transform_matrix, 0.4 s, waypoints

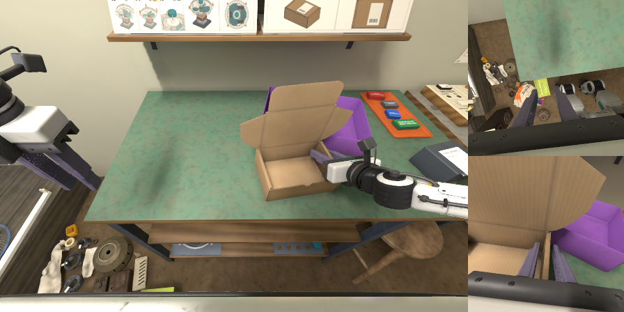R 534 -287 41, 83 14 -55, 16 -99 0, 30. L 330 302 200, 0 0 -100, 0 -100 0, 39. Base. Head 0 52. Camera 145 0 516, 62 0 -78, 0 -100 0
right matrix: 0.538 0.164 0.827 0.534 0.093 -0.986 0.136 -0.287 0.838 0.004 -0.546 0.041; gripper: 0.030
left matrix: 1.000 0.005 0.003 0.330 0.005 -1.000 -0.001 0.302 0.003 0.001 -1.000 0.200; gripper: 0.039
base: 0.000 0.000 0.000
head: -0.001 0.902

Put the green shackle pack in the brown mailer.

right matrix: 0.855 0.155 0.496 0.513 0.138 -0.988 0.070 -0.291 0.500 0.009 -0.866 0.082
left matrix: 1.000 0.005 0.002 0.330 0.005 -1.000 -0.001 0.302 0.002 0.001 -1.000 0.200
